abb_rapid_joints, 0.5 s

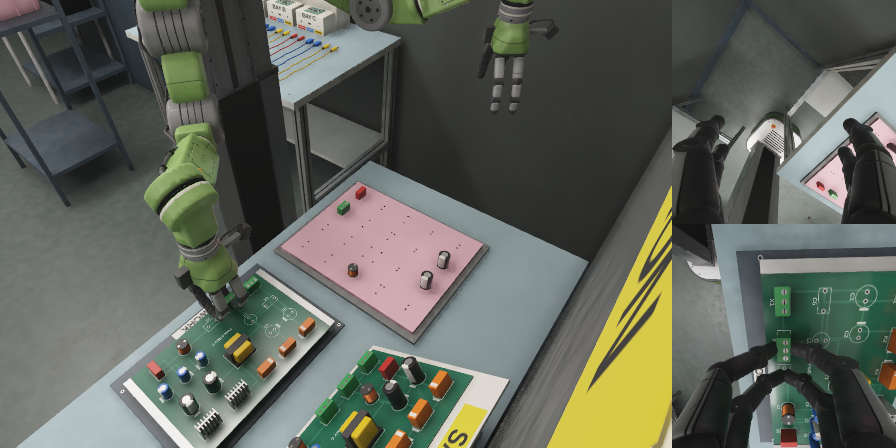R joints 35 -7 16 101 126 140 88, 359 -394 31, 0 0 -100, 100 5 0, 8, tips 19 -12 145, 18 12 145, -18 4 146, -18 -5 146. L joints 14 -16 76 58 105 165 -139, 473 294 191, 0 0 -100, 64 -77 0, 126, tips 18 74 147, 18 -74 147, -18 -74 147, -18 74 147. Torso joints 825. Base. Camera 829 -576 682, -49 50 -71, 73 68 -3
T_ROB_R: MoveAbsJ [35.3,-7.3,15.9,100.5,126.0,140.1,87.6], vmax, fine, tool0;
T_ROB_R: g_MoveTo 7.9;
T_ROB_R: Set_thumb [18.7,-11.7,145.1];
T_ROB_R: Set_index [18.4,12.2,145.0];
T_ROB_R: Set_middle [-18.4,4.2,146.0];
T_ROB_R: Set_ring [-18.4,-4.7,146.0];
T_ROB_L: MoveAbsJ [14.0,-16.3,76.2,58.4,105.2,164.7,-138.9], vmax, fine, tool0;
T_ROB_L: g_MoveTo 126.1;
T_ROB_L: Set_thumb [18.4,74.0,146.6];
T_ROB_L: Set_index [18.4,-74.1,146.5];
T_ROB_L: Set_middle [-18.4,-74.1,146.5];
T_ROB_L: Set_ring [-18.4,74.1,146.5];
Set_torso [824.6];
Set_base [0.0,0.0,0.0];

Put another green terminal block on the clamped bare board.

T_ROB_R: MoveAbsJ [35.2,-6.9,14.6,100.2,127.7,137.8,89.4], vmax, fine, tool0;
T_ROB_R: g_MoveTo 0.0;
T_ROB_R: Set_thumb [19.2,-3.6,141.5];
T_ROB_R: Set_index [18.4,-0.8,139.0];
T_ROB_R: Set_middle [-18.4,-9.3,138.5];
T_ROB_R: Set_ring [-18.4,8.8,138.5];
